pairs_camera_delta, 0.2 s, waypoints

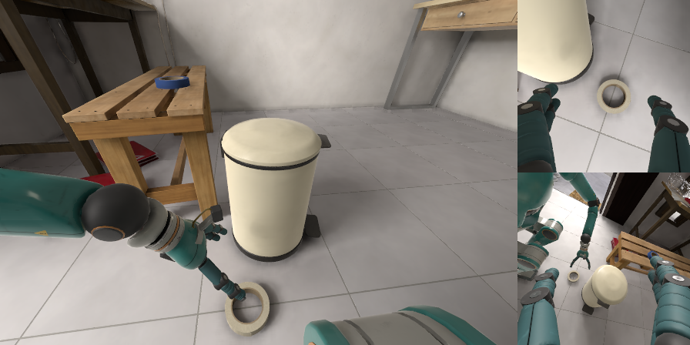R 207 -315 147, -83 48 28, -31 -82 48, 126, tips 0 -75 146, 12 74 147, -12 74 147. L -66 183 405, 50 57 65, 41 51 -76, 126, tips 0 74 146, 12 -72 146, -12 -72 147. Camera 560, 0 -83 -56

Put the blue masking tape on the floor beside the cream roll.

L: position x=-13 y=-50 z=-14 rotation rx=+0.5 ry=-3.0 rz=-2.7 thumb thumb_x=+0 thumb_y=+0 thumb_z=+0 index index_x=+0 index_y=+0 index_z=+0 middle middle_x=+0 middle_y=+0 middle_z=+0
